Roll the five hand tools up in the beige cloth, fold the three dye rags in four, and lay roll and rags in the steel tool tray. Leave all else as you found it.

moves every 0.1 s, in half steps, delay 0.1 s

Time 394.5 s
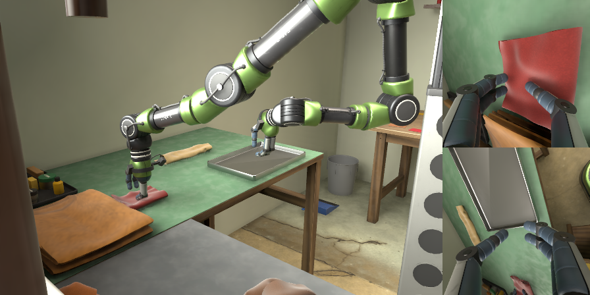C518 R530605572475587543545550425026t500478645i512521647m488521647e638566548 L429628534471585544547552429031t500525646i512477646m488477646e506536483

L518446474t500508500
L523432455498500503500t500502499
L526432438493500507500t500494499
L527444419487500508500t500492499
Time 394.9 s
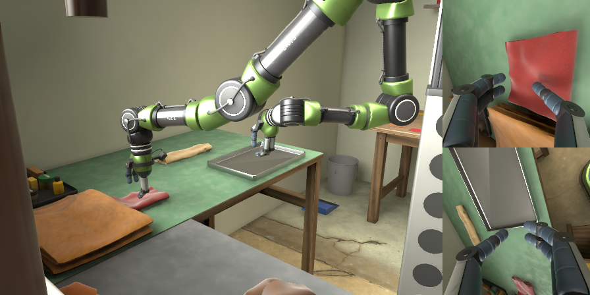C518 R530605572475587543545550425026t500478645i512521647m488521647e638566548 L431621531471585544547553429045t500536646i512474647m488474646e513545478

L526454406486500510500
L525460396484500509500
L525462393484498509500
L525462393484498509500t500499500
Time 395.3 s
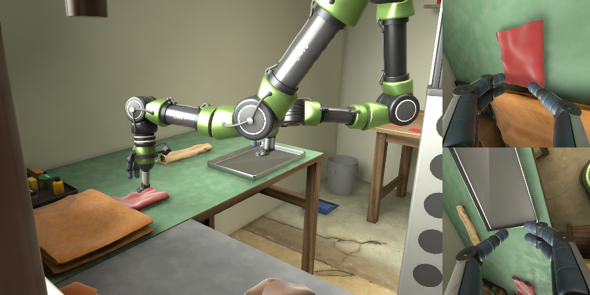C518 R530605572475587543545550425026t500478645i512521647m488521647e638566548 L435613516467586538544550425037t500529645i512474647m488474646e523554470

L525464393484498509500
L525468393484500509500
L523474392485498507500
L522484391485498504500
